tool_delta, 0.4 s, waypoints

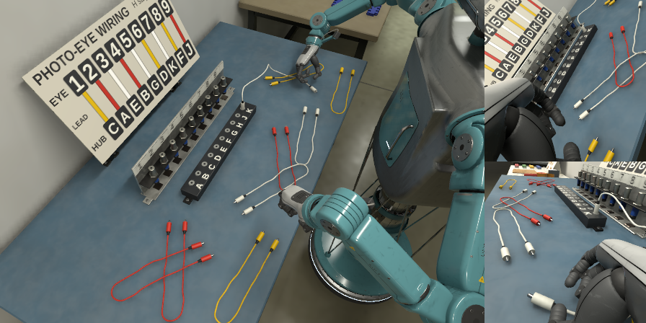R 265 882 1045, 28 82 -51, -88 0 -48, 15, tips 18 26 106, 18 68 108, 6 44 74. L 120 715 370, 0 100 0, 59 0 -81, 14, tips 17 -26 107, 17 -68 107, 6 -43 75. Base. Camera 909, 0 80 60, 100 0 0

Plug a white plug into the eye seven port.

R501500538500500500501i500500500m500500499 L500500500500500500499t500500500i500500500m500500500 B500500500
